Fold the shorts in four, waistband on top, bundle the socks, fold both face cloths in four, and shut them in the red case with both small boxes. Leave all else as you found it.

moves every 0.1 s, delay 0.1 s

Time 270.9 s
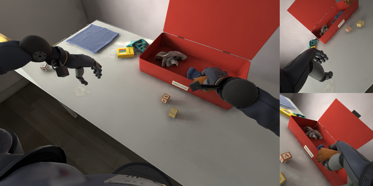C555 R565609333504596527513473595015t515534625i521563625m504564625r487559622l472560609e624585248 L448607339500600500426500433044t515483624i521423625m504424625r487423621l472421609e368551273 E515555

Rt500504499 B503500506
B502500503
Rt500503500
Ri500498500
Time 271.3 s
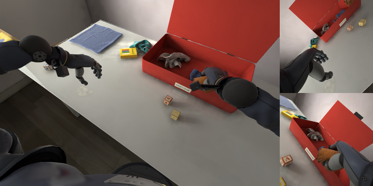C555 R565609333504596527513473595015t515534625i521563625m504564625r487559622l472560609e624585248 L448607339500600500426500433044t515483624i521423625m504424625r487423621l472421609e368551273 E515555

Rt500503499
Rr500498500
Ri500497499l500499500
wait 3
E488495
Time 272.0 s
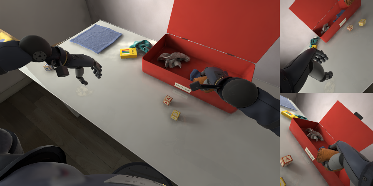C555 R565609333504596527513473595015t515533625i522563626m504564625r487558622l472559609e624585248 L448607339500600500426500433044t515483624i521423625m504424625r487423621l472421609e368551273 E515555

E462486
E428474
E400465
E387460
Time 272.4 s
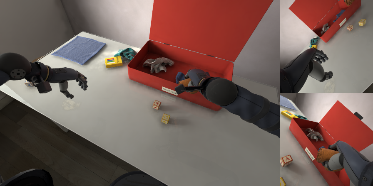C552 R545610342500596527496473596015t515533625i522563626m504564625r487558622l472559609e618586269 L430609327500600500439500421044t515483624i521423625m504424625r487423621l472421609e362552249 E505551

E393463
E419472
hold
hold
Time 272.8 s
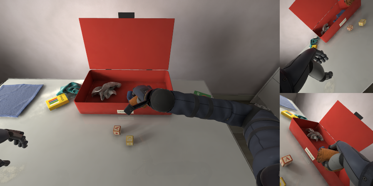C543 R494614348488596525457473586015t515533625i522563626m504564625r487558622l472559609e590590312 L394612288500600500477500403044t515483624i521423625m504424625r487423621l472421609e365556189 E480543

hold
hold
hold
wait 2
R500500505t500505499i499496499
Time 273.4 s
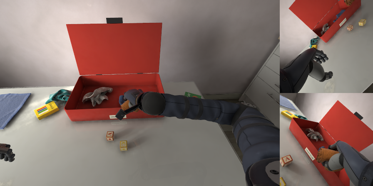C542 R488614348487596524453473584015t515533625i522563626m504564625r487558622l472559609e586590316 L392613283500600500481500402044t515483624i521423625m504424625r487423621l472421609e367556183 E478542

R500500510500501500500t501512497i499493498m500497499
R499500516500502500500t502519494i499489497m501495499
R498500521501503500500t502524491i499486496m501494498
R498499527501503501500
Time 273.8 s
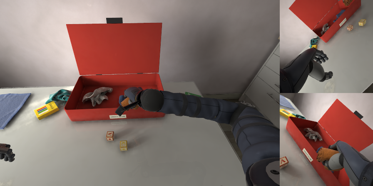C542 R488614353488596525455473585011t515536624i521562626m504563625r487558622l472559609e586590316 L392613283500600500481500402044t515483624i521423625m504424625r487423621l472421609e367556183 E478542

R498499532501504501500
R498500538501505501500m500494498
R498501542501505500500t503522491i500486495
R498501544501505500500e487496508
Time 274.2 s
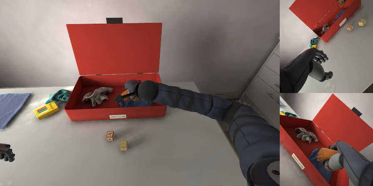C542 R487614365488596526460471587010t514537624i520562626m504563625r487558622l472559609e582590318 L392613283500600500481500402044t515483624i521423625m504424625r487423621l472421609e367556183 E478542

R498500544501506501500e485495509
R497501542501506501500e483497508
R497501542501505501500
R497501542501505501500
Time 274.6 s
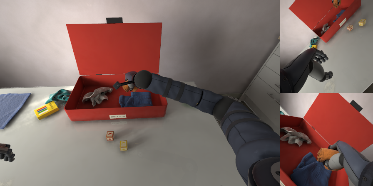C542 R486615386490595528468470590010t514537624i522561626m504563625r487558622l472559609e575588321 L392613283500600500481500402044t515483624i521423625m504424625r487423621l472421609e367556183 E478542

R497502542501506500500
R496505543501508500500
R495510544500509500500
R495516542500509500500
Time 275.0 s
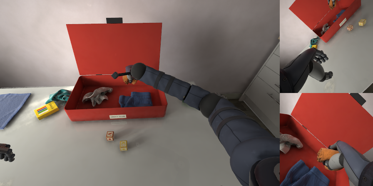C542 R485616402492595529475470592010t514537624i522561626m504563625r487558622l472559609e565587325 L392613283500600500481500402044t515483624i521423625m504424625r487423621l472421609e367556183 E478542

R496520538500509500500e463495505
R498523528500508500500
R499523518499506500500
R499524510499505500500
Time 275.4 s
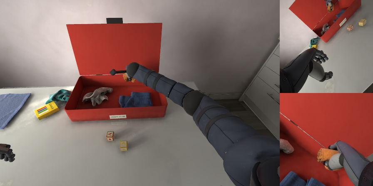C542 R484626419496596528487471595010t513537624i522561626m504563625r487558622l472559609e550586327 L392613283500600500481500402044t515483624i521423625m504424625r487423621l472421609e367556183 E478542

R499522507500504500500
R500519503500503500500
R500514501
R500507500500501500500
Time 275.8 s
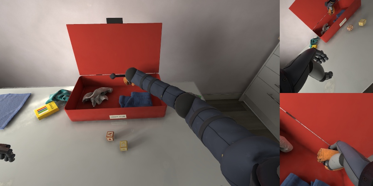C542 R484634421498596528492472596010t513537624i522561626m504563625r487558622l472559609e543588326 L392613283500600500481500402044t515483624i521423625m504424625r487423621l472421609e367556183 E478542

Ri499487496
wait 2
Rt504521492r500498499l500499500
hold
Rt504520492
Ri499488496
Rt504520493
Rt504519493
hold
Rr501497500
Rm500495498
R500500500t504519493i498489496
hold
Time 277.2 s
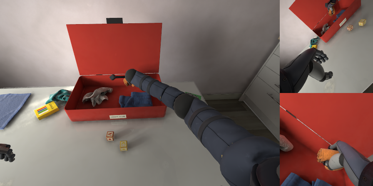C542 R484635421498596528493472596010t513537624i521561626m504563625r488558623l472558609e542588325 L392613283500600500481500402044t515483624i521423625m504424625r487423621l472421609e367556183 E478542

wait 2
Ri500488496
hold
R500502500
R500504500
R500507500499500500500
R500509499
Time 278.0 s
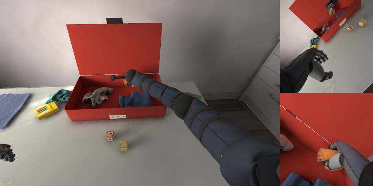C542 R484636421498596528493472596010t513537624i522561626m504563625r488558623l472558609e541589325 L392613283500600500481500402044t515483624i521423625m504424625r487423621l472421609e367556183 E478542

R500512499499500500500
R500514499499500500500
R499515500499500500500
R499515500499500500500
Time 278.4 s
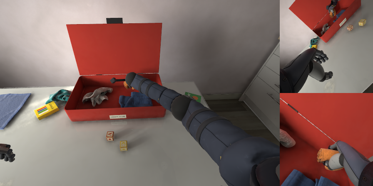C542 R483642421498597526492474596010t513537624i522561626m504563625r488558623l472558609e539590324 L392613283500600500481500402044t515483624i521423625m504424625r487423621l472421609e367556183 E478542

R500514500
R500512499499500500500
R500509499
R500506500
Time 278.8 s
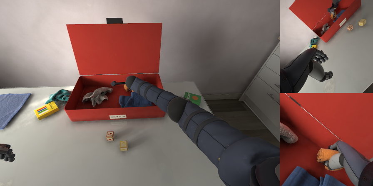C542 R483648421498597524492475597010t513537624i522561626m504563625r488558623l472558609e536591323 L392613283500600500481500402044t515483624i521423625m504424625r487423621l472421609e367556183 E478542

R500503500
hold
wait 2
Rt504517494i499491497m500496498r500500499l500502501
Rt503501499i499503500m500507500r499511501l498512503
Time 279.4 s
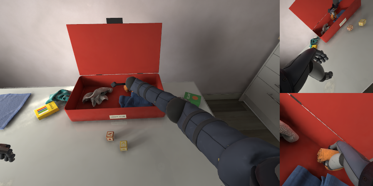C542 R483649421498597524492475597010t513537624i522561626m504563625r488558623l472558609e535591323 L392613283500600500481500402044t515483624i521423625m504424625r487423621l472421609e367556183 E478542

Rt502478501i499521501m500521501r500520501l498524502
Rt502467500i499526499m500525500r500530499l501526499
Rt501467499i500525498m500519499l502519497
Rt501471498i500512499m500509499r500512498l502511497
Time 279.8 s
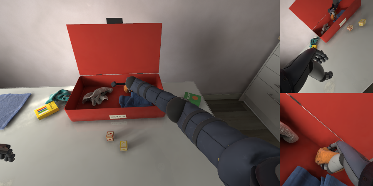C542 R483648421498597525492475597042t515523625i521579627m504581626r487578623l471581611e535591323 L392613283500600500481500402044t515483624i521423625m504424625r487423621l472421609e367556183 E478542

Rt500477498i500503500r500504499l500506498
Rt501482497l500503499
Rt500487498
hold
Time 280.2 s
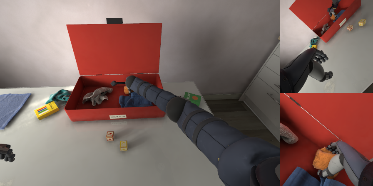C542 R483647421498597524492476597077t516498623i521590625m504590625r487591621l472592608e535591324 L392613283500600500481500402044t515483624i521423625m504424625r487423621l472421609e367556183 E478542

Rt500494499
Rt499496499
Rt499499500
R501505499t499500500
R501501498t499503500
R501496498t499504500
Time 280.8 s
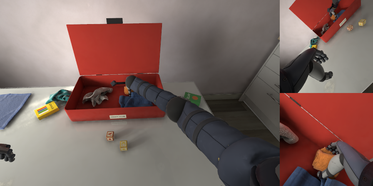C542 R483647421498597524492476597079t516496623i521590625m504590625r487591621l472592608e535591324 L392613283500600500481500402044t515483624i521423625m504424625r487423621l472421609e367556183 E478542

R501488498t499504500
R501480496t499500501i500504500m500504500r500504500l500503499
R502475494500501500500t500499501e518495505
R503473493t500499501e518493506
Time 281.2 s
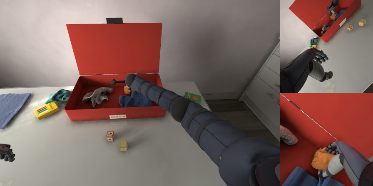C542 R483643420498597524492476597076t515500623i521591625m504591625r487592622l472593608e539591324 L392613283500600500481500402044t515483624i521423625m504424625r487423621l472421609e367556183 E478542

R504472492
R504474492500501500500
R505478493
R505482494
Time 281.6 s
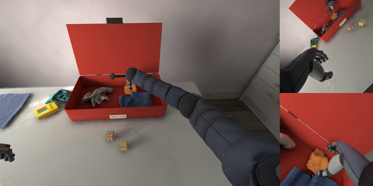C542 R485632416498597524494476597080t515499624i521594625m504594625r487595621l472595607e547588326 L392613283500600500481500402044t515483624i521423625m504424625r487423621l472421609e367556183 E478542

R504487495
R503492497
R501496499
hold
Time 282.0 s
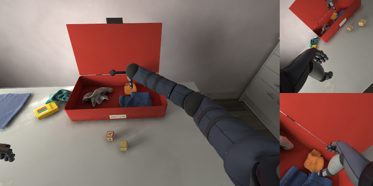C542 R487626414499597524494475597080t515499624i521594625m504594625r487595621l472595607e551587326 L392613283500600500481500402044t515483624i521423625m504424625r487423621l472421609e367556183 E478542

hold
hold
R504496499500501499500t500493500i500507500m500507500r500507500l500506497
R510492497499502499500t500492500i500508500m500508500r500508500
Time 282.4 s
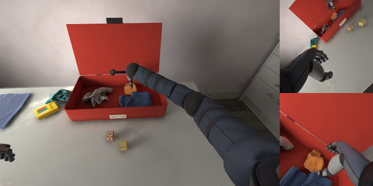C542 R487625414499597524494476597081t515499624i521595625m504594625r487595622l472595607e551587326 L392613283500600500481500402044t515483624i521423625m504424625r487423621l472421609e367556183 E478542

R516486496499503500500
R521484495498504500500
R527484494498505500500l499502499
R532486493498506500500
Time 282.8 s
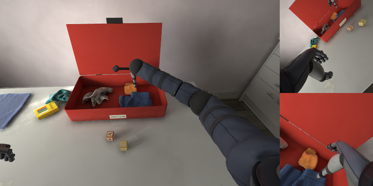C542 R494619412501597522499478597096t515491624i521602625m504602625r487603622l473600605e556586326 L392613283500600500481500402044t515483624i521423625m504424625r487423621l472421609e367556183 E478542

R540492490497507500500e534495496
R547497488497507500500e539497493
R552500487497507501500e541500489
R553500487497507501500e541499486
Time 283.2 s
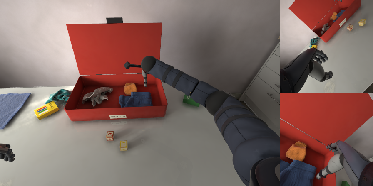C542 R512616408502598519509481598096t515491624i521602625m504602625r487603622l472600604e570585325 L392613283500600500481500402044t515483624i521423625m504424625r487423621l472421609e367556183 E478542

R553499487497507500500e540496485
R553499486497507500500e539494484
R553500487497507500500e538492482
R553500489497507500500
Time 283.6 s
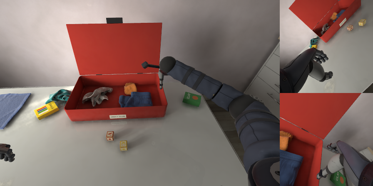C542 R535616402503599515519485597096t515491624i521602625m504602625r487603622l472600604e587584318 L392613283500600500481500402044t515483624i521423625m504424625r487423621l472421609e367556183 E478542

R552500491497507501500
R551503492497507501500
R550508493498507500500
R549515494498507500500
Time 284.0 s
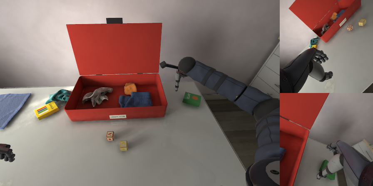C542 R557617398503599511529489595096t515491624i521602625m504602625r487603622l472600604e601580310 L392613283500600500481500402044t515483624i521423625m504424625r487423621l472421609e367556183 E478542

R544518495498507501500
R539520496498506501500
R531518497498505500500
R525516497499504500500
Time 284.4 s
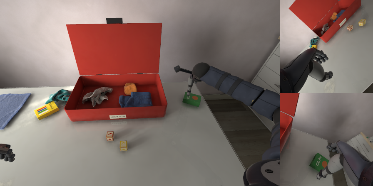C542 R575625396503600508538492592096t515491624i521602625m504602625r487603622l472600604e610577303 L392613283500600500481500402044t515483624i521423625m504424625r487423621l472421609e367556183 E478542

R519512498499503500500
R514508499499502500500
R507504499
hold
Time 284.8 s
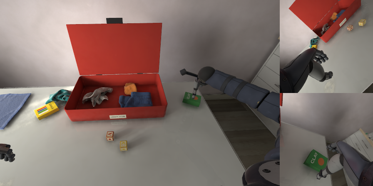C542 R582630395503600506542493591096t515491624i521602625m504602625r487603622l472600604e612576300 L392613283500600500481500402044t515483624i521423625m504424625r487423621l472421609e367556183 E478542

hold
hold
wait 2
R500503501
R499507503
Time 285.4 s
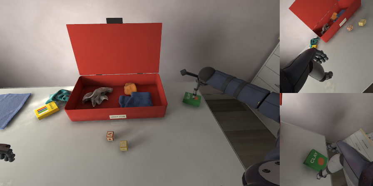C542 R582630395503600506542493591096t515491624i521602625m504602625r487603622l472600604e612576300 L392613283500600500481500402044t515483624i521423625m504424625r487423621l472421609e367556183 E478542

R499511504
R499513504
R500517504499500501500
R500520504499499501500e495505504
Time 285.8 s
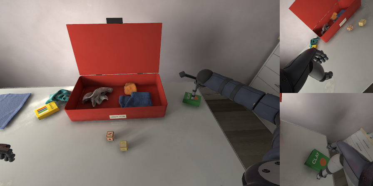C542 R582635396503600506541493591096t515491624i521602625m504602625r487603622l472600604e611578301 L392613283500600500481500402044t515483624i521423625m504424625r487423621l472421609e367556183 E478542

R500522503
R500521502
R500519501
R500516500
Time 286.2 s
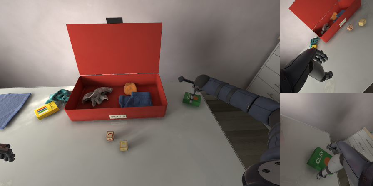C542 R582644397502600505541495591096t515491624i521602625m504602625r487603622l472600604e609581302 L392613283500600500481500402044t515483624i521423625m504424625r487423621l472421609e367556183 E478542

R501511500
R500508500
hold
hold
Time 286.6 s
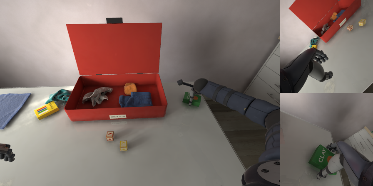C542 R582648398502600505541494591096t515491624i521602625m504602625r487603622l472600604e607583302 L392613283500600500481500402044t515483624i521423625m504424625r487423621l472421609e367556183 E478542

R500500500
hold
Rt500505500i500498500m500495500r500496500l500496502
Rt500513500i500490500m500488500r500488500l500490504
Rt500512500i500489500m500488500r500488500l500490504
Rt500511500i500490499m500488500r500488500l500491503
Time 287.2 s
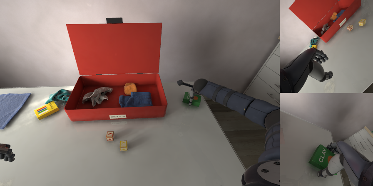C542 R582648398502600505541494591085t515497625i521598626m504596625r487597622l472596607e607583302 L392613283500600500481500402044t515483624i521423625m504424625r487423621l472421609e367556183 E478542

Rt500512500i500490500m500488500r500488500l500492501
Rt500506500i500489500m500499500r500495500
Rt500506500i500500501r501500500l500501500
Rt499513500i500499500m501500500r501500500l500501500
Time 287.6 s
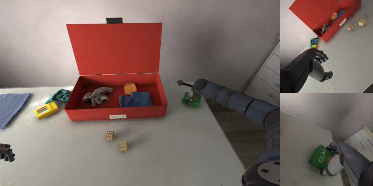C542 R582648398502600505541494591067t516504624i521585626m504586625r487585622l472585609e607583302 L392613283500600500481500402044t515483624i521423625m504424625r487423621l472421609e367556183 E478542

Rt500519499i500497500m500497500l501499500
Rt500516500i500494500l500499500
Rt499516499i500493500m500495499l500499500
Rt499515499l500498500
hold
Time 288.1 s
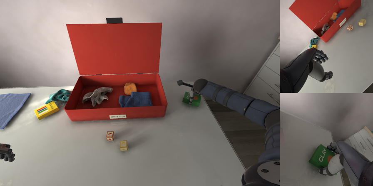C542 R582648398502600505541494591065t516508625i521588626m504587625r488587622l472587609e607583302 L392613283500600500481500402044t515483624i521423625m504424625r487423621l472421609e367556183 E478542

hold
R499495499
R499489499
R500481500
R499476500
